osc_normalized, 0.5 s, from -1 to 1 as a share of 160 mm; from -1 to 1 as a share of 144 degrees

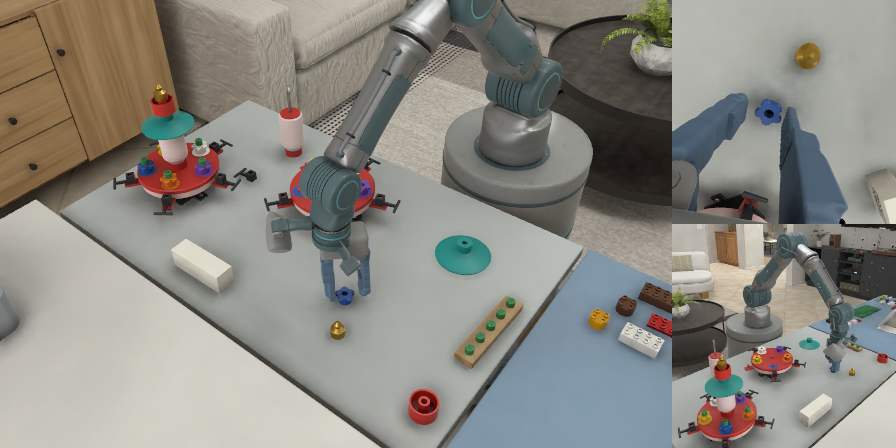R 643 -47 782, 1 0 -100, 74 -68 1, 45. Base. Camera 1216 465 1640, -56 -49 -67, -64 77 -3

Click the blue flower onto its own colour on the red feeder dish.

[-0.011, 0.009, -0.080, 0.000, 0.001, 0.000, 0.89, 0.000, 0.000, 0.000]
